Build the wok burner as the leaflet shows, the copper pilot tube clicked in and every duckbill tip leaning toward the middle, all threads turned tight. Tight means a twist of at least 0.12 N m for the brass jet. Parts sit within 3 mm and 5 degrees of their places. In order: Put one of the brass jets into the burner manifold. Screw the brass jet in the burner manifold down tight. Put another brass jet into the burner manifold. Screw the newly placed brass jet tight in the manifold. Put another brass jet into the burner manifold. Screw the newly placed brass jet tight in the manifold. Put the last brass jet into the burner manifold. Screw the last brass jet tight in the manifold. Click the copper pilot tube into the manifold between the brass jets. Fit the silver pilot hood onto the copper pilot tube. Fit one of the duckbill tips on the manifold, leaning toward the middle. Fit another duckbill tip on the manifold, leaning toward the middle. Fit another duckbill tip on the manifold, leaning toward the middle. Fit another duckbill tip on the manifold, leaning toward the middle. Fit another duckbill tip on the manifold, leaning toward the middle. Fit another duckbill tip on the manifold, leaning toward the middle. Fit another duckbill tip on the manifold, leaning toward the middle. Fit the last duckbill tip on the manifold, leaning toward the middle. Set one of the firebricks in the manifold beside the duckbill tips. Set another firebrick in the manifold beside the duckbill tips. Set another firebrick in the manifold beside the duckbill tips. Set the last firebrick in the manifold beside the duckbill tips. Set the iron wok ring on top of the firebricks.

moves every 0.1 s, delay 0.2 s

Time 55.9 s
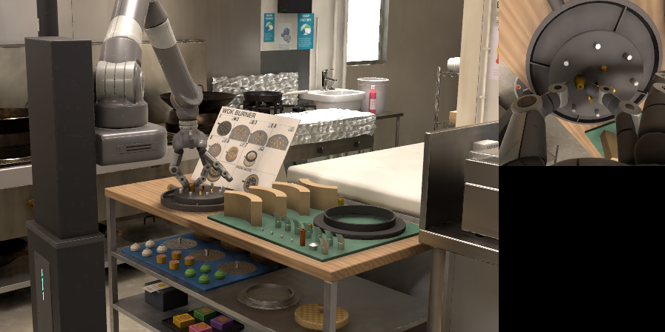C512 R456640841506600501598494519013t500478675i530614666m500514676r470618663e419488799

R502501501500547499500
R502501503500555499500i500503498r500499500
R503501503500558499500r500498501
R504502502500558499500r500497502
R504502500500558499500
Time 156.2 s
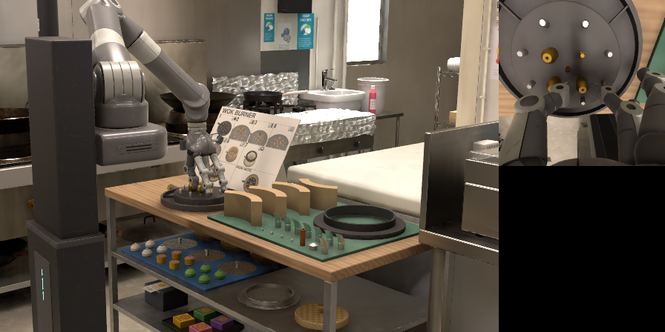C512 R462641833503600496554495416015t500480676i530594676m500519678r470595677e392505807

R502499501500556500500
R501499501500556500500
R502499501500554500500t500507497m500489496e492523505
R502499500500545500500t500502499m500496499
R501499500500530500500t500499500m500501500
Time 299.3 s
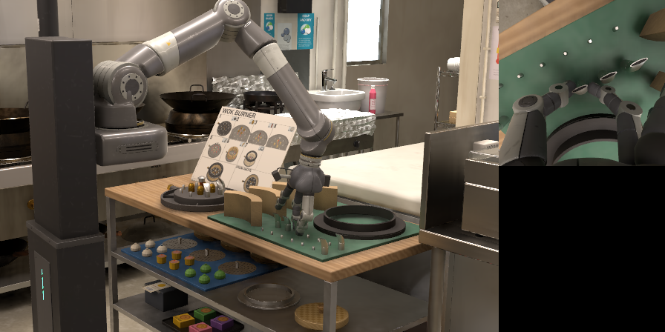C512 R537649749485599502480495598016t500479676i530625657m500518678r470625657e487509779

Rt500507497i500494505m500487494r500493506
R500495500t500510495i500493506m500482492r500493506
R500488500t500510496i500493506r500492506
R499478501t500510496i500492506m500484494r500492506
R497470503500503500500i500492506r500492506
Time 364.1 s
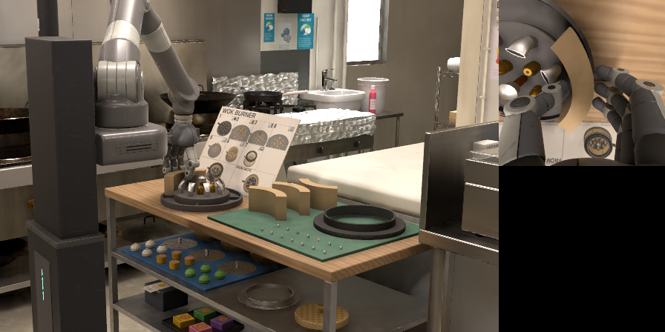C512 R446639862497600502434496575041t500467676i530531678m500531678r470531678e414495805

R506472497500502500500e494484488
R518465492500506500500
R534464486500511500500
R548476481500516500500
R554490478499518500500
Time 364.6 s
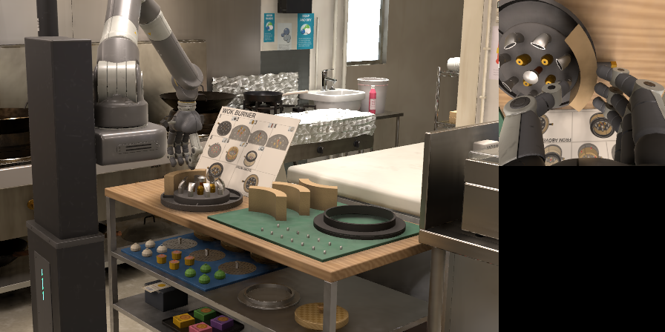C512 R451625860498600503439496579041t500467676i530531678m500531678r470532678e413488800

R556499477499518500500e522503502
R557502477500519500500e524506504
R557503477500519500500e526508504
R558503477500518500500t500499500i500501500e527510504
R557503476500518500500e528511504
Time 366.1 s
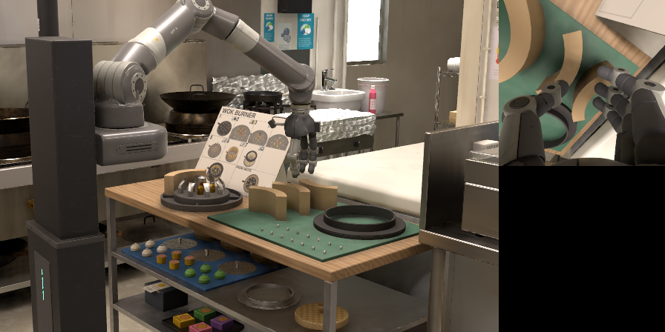C512 R544625822501600502540498592042t500466676i530532678m500531678r470532678e460504800

R524511490500508499500
R510507496
hold
hold
R500500500
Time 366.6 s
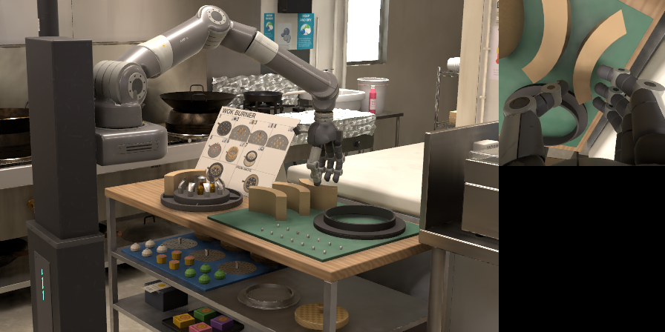C512 R559629816502600502555497583042t500466676i530532678m500531678r470532678e472515797

hold
R500500500
hold
R499500501
hold
hold
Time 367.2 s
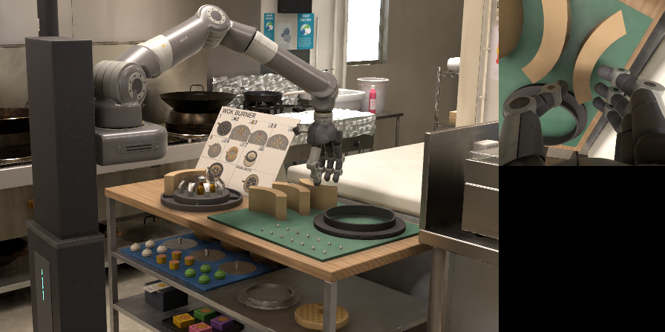C512 R559629816502600502555497584042t500466676i530532678m500531678r470532678e472515797

hold
R499488500500501500500
R497481501500502500500
R497495501500502500500
R498515500
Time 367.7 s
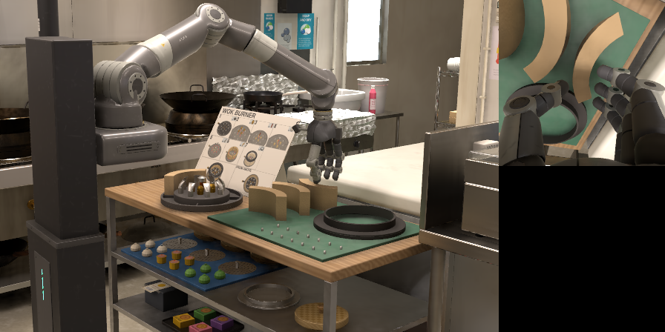C512 R559626816502600503555496583042t500466676i530532678m500531678r470531678e471514797

R500515500
R500505500
hold
hold
R501508500
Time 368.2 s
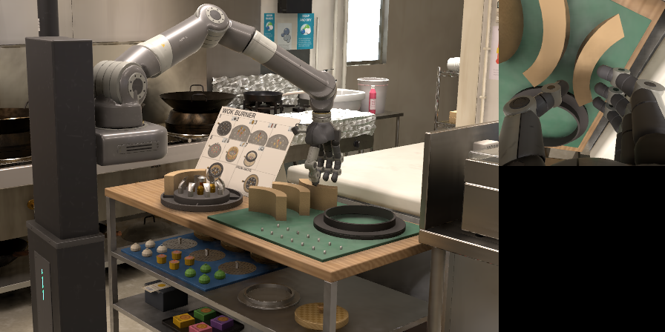C512 R558629817502600502557497582042t500466676i530532678m500531678r470531678e471514798

R500515500
R500517499500501500500
R500516500t500504500i500495500m500495500r500495500
R500514500t500512500i500499500m500488500r500496500e502510503
R500510500t500512500m500488500r500499500e501507502
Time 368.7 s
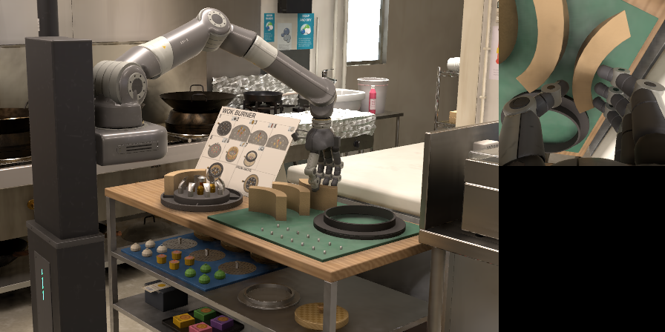C512 R558635817502600502557497582041t500467676i530532678m500531678r470532679e472517798

R499505499t500505500i500498500m500498500r500498499e501503501
Rt500507497i500492498m500498498r500492498e500501501
Rt500517492i500486496m500491496r500485496
R499502500t500525489i500482495m500486495r500481495
Rt500524489i500484495r500483495
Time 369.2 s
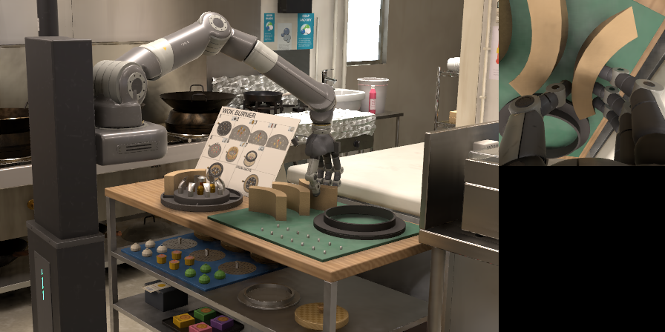C512 R558638817502600502557497582028t500473676i530531678m500525678r470530678e473520799

Rt500525490i500483496m500486496r500481495
hold
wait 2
R505501503
R510501507
R513501509
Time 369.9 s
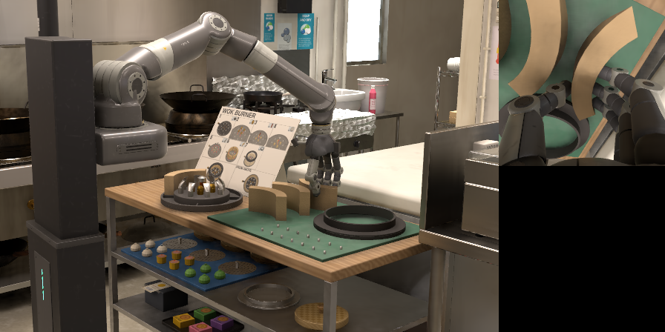C512 R558639817502600503557496582026t500474675i530529678m500523678r470529678e473520799

R513501509
R508500506
hold
R501501501501500500500
hold
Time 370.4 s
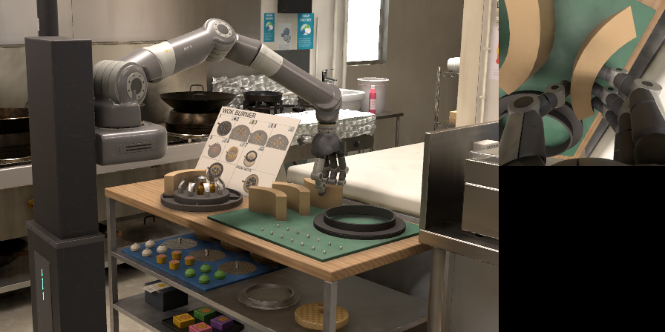C512 R563639820502600502557497582026t500473676i530528678m500522678r470528678e476524798

hold
R501500501t500521492i500488497m500491497r500488497
Rt500507498i500496499m500497499r500496499
Rt500499500i500501500m500501500r500501500
R501499501t500498500i500502500m500502500r500502500
Rt500498500i500503500m500503500r500503500
Rt500497500i500504500m500504500r500504500
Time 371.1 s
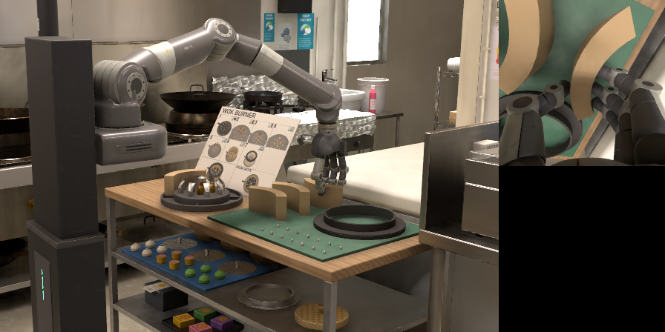C512 R563639820502600503557497582030t500470676i530529678m500523678r470529678e477524798

Rt500496500m500508500
Rt500496500i500501500r500501500
hold
Rt500499500
hold
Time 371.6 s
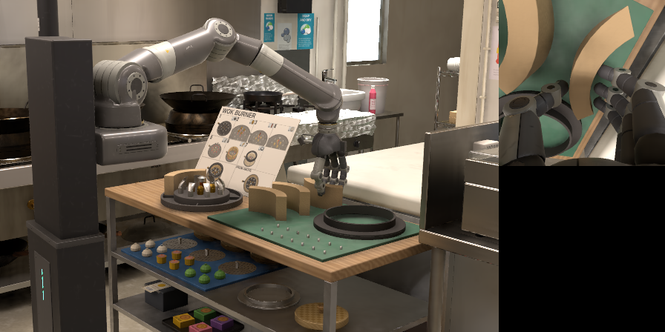C512 R563638820502600503557496582042t500466676i530533678m500531678r470533678e477524798

R500497500
R500493500
R500486500
R500480500
R500478500
R500481499
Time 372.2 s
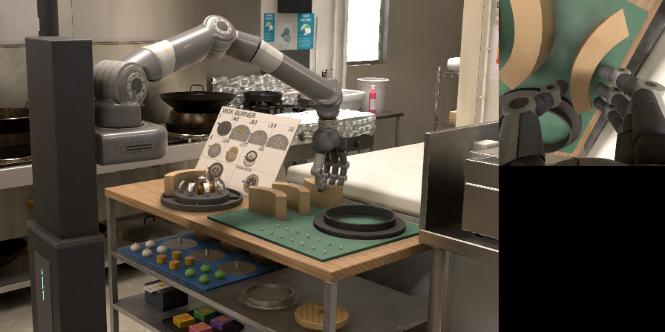C512 R563634820502600503557496582044t500465676i530533678m500532678r470533678e476522798

R500489499e496497501
hold
R500500501
hold
R499498499t500501500i500499500r500499500
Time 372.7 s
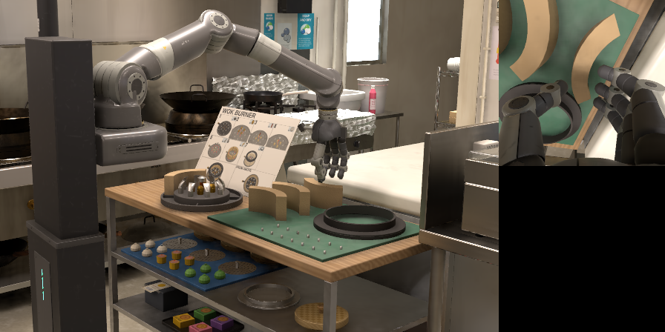C512 R563627820502600503557496582044t500465676i530533678m500532678r470533678e474518797

R494491499500502500500t500504499i500497499m500499500r500497499
R487484498500504500500t500501500i500499500m500501500r500499500
R471484496500509500500t500501500i500499500m500499500
R457491493500514500500
R452502493499515500500
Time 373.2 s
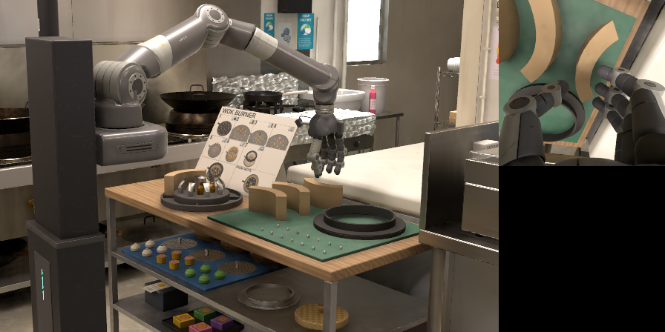C512 R559623820502600503561496579042t500467676i530531678m500532678r470531678e471514798

R457512493499513500500e467489512
R473518495499509501500e481501511
R488519498499504501500
R497512499
hold
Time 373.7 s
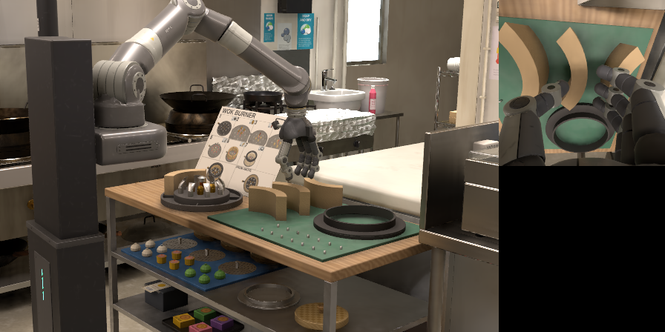C512 R539627816503600502577496564041t500467676i530531678m500531678r470532678e454505803

hold
R500500500
R500502500
R500508500
R499514500
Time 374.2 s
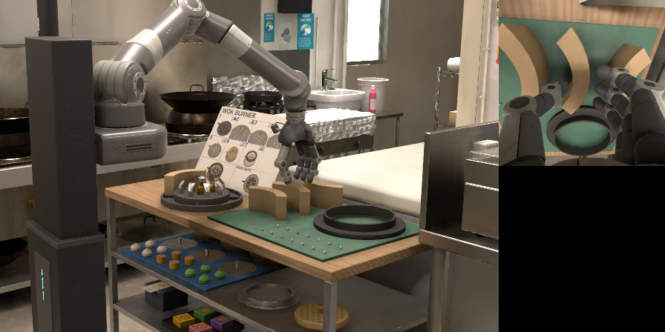C512 R539629816503600502577497564041t500467676i530531678m500531678r470532678e454506804

R499517500
R500517500t500504500i500496500m500496500r500495500
R501513500t500512500i500488500m500489500r500487500
R500510499t500512500i500488500m500489500r500487500
R500505500t500504500i500498500m500497500r500499499
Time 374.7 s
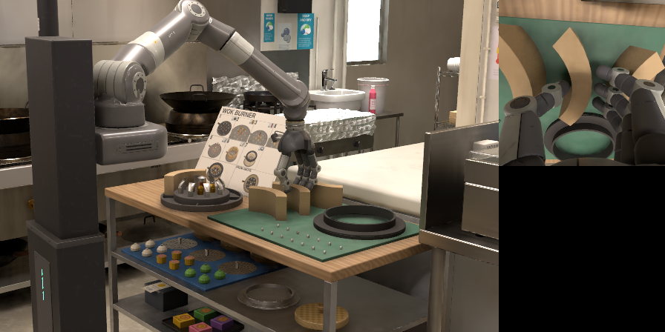C512 R538637816503600502577497563038t500468676i530529678m500529678r470529678e456510805

Rt500508496i500499498m500496498r500498498
Rt500518492i500493496m500490496r500493496
Rt500525489i500488496m500486495r500487496
Rr500489496
R500500501t500525489i500488496m500484495r500488496
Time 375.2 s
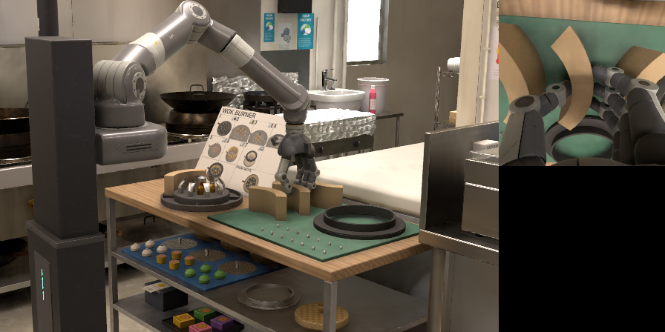C512 R538639816503600502577497564027t500475675i530522677m500525678r470521677e457512805

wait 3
R500498500
R500494500
R500484500
R500472500e491486497
R497460502e486480496
R492452506e482475494
R483452514e476475495
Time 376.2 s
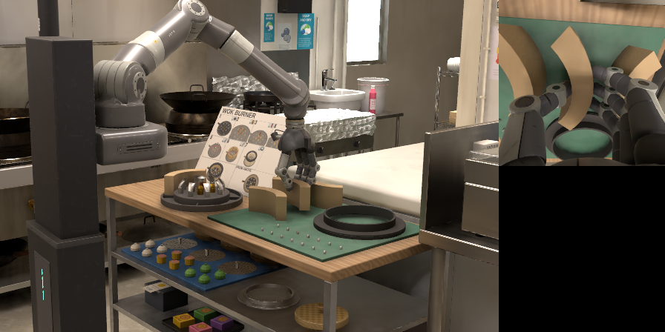C512 R538633816503600502577496564026t500475675i530521677m500525678r470521677e455508804

R474460520
R466473527
R462484531500499501500
R461491533e469497506
R461496532
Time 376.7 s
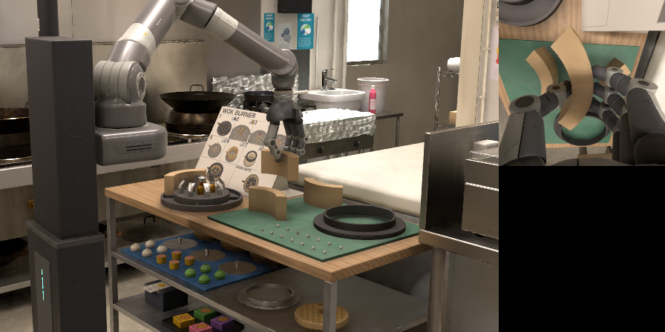C512 R527613825503600503577496564026t500475675i530521677m500525678r470521677e441496802

R459498533499499500500
R459498533
R460498533
R461499532500499501500e474506504
R462500530
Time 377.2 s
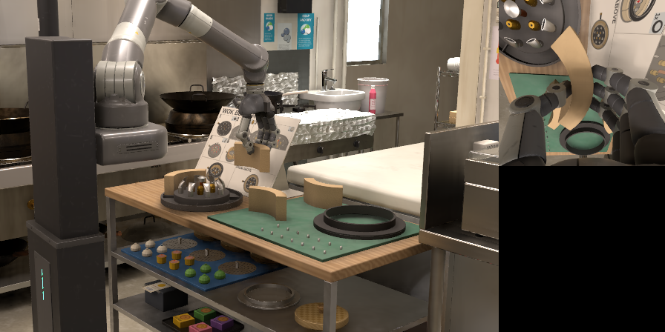C512 R505611843503600502576496565026t500475675i530521677m500525678r470521677e424495805

R465502528
R475504520i500489497r500488496
R485507511
R494504505
R498500501
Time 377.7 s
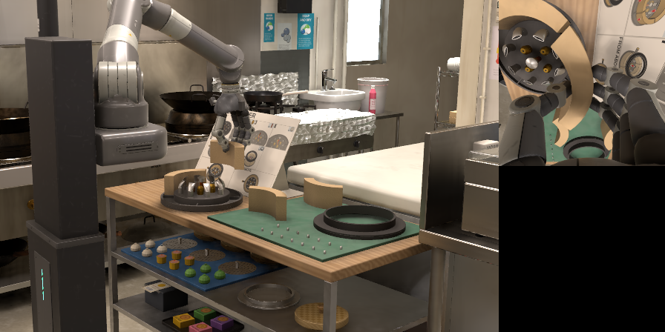C512 R486613859503600502576497565026t500475675i530521677m500525678r470521677e412499807

hold
R500497499
hold
hold
R500509498500499500500
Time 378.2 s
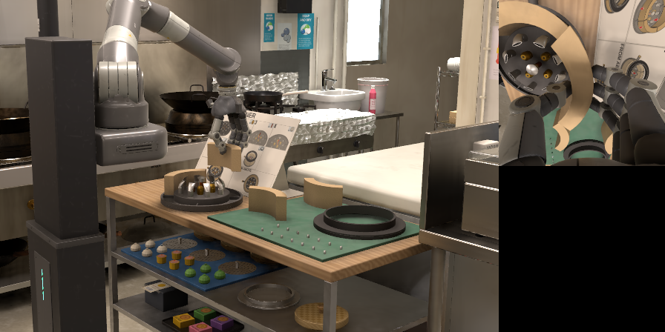C512 R485615860503600502576497565026t500475675i530521677m500525678r470521677e412500808

R500521497501499501500
R500529497e503515509
R500529499e501518510
R498527498e502515508
R498521498e502510505
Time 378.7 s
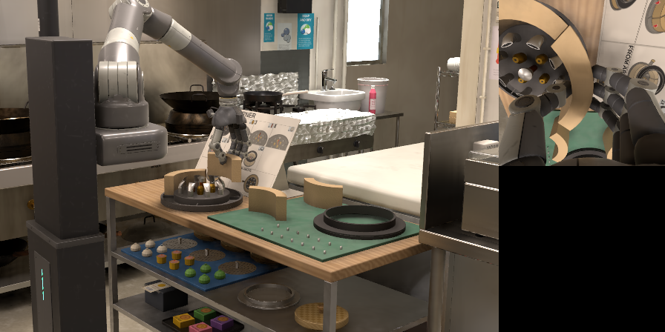C512 R485625860502600503575497566026t500475675i530521677m500525678r470521677e413504810

R499511497e501506503
R499501499e500501500
Re500498499
hold
hold
